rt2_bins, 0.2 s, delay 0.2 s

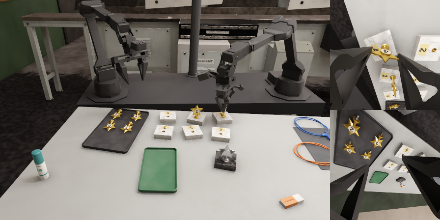R 305 -292 163, 30 22 -93, -60 80 -1, 64. L 365 60 69, -1 3 -100, 89 -46 -2, 49. Camera 1206 -180 526, -87 0 -49, 1 100 0

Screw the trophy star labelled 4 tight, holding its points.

0 128 128 128 128 128 128 6 127 128 127 127 131 48 106
